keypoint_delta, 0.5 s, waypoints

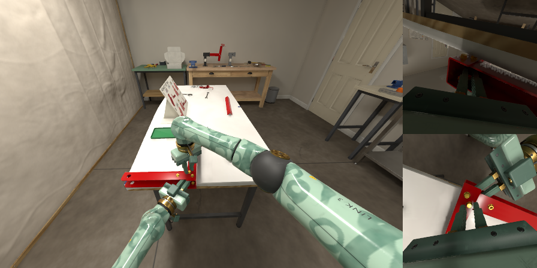R -54 454 384, 3 100 -2, -81 1 -59, 18. L -56 491 368, 49 0 87, -87 4 49, 10. Base. Head 0 35. Camera 532, 0 57 82, 100 0 0

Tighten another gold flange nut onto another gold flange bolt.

R498501496469500497532498501 L500500500509499495491500505 B500500500
